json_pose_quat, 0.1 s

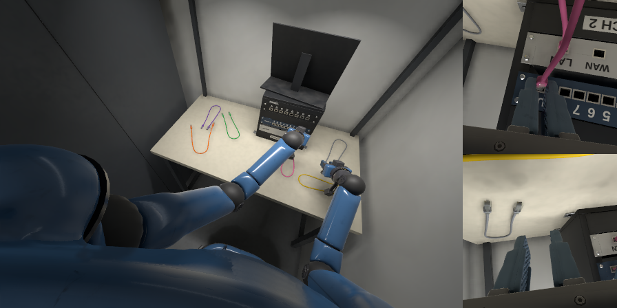R 638 -277 85, 79 8 -61, -10 99 0, 26. L 740 -131 142, 80 -28 -54, 30 95 -5, 11. Base. Camera 98 22 742, 56 19 -81, 32 -95 0
{"right": {"position": [0.638, -0.277, 0.085], "rotation": [0.440, -0.047, 0.897, 0.023], "gripper": 0.026}, "left": {"position": [0.740, -0.131, 0.142], "rotation": [0.473, 0.124, 0.867, -0.094], "gripper": 0.011}, "base": [0.000, 0.000, 0.000]}

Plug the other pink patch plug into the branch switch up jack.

{"right": {"position": [0.639, -0.276, 0.084], "rotation": [0.439, -0.047, 0.897, 0.023]}, "left": {"position": [0.746, -0.131, 0.145], "rotation": [0.421, 0.106, 0.898, -0.069], "gripper": 0.005}}
